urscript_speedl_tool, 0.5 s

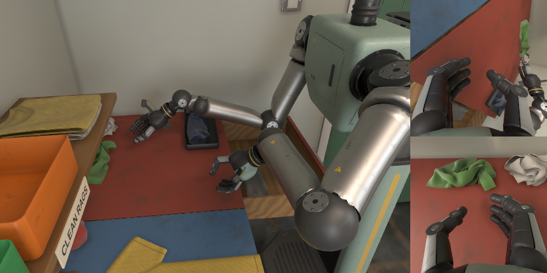R -288 643 1015, -80 59 -14, -19 -2 98, 43, tips 0 -31 145, 23 30 147, 0 30 147, -23 30 147. L 27 638 741, -66 70 25, -59 -70 40, 29, tips 0 24 145, 23 -23 147, 0 -23 147, -23 -22 147. Base. Camera 1511, -1 54 84, 100 3 0

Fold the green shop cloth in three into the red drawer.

speedl(in_tool([0.055, 0.052, 0.066, 0.17, -0.20, -0.13]), a=5) # right
rq_move(154) # right
set_thumb([0.000, -0.001, 0.000]) # right
set_index([0.000, 0.002, 0.000]) # right
set_middle([0.000, 0.001, 0.000]) # right
set_ring([0.000, 0.002, 0.000]) # right
speedl(in_tool([0.000, 0.000, 0.000, 0.00, 0.00, 0.00]), a=5) # left
rq_move(196) # left
set_thumb([0.000, 0.000, 0.000]) # left
set_index([0.000, 0.000, 0.000]) # left
set_middle([0.000, 0.000, 0.000]) # left
set_ring([0.000, 0.000, 0.000]) # left
set_base([0.000, 0.000, 0.000])
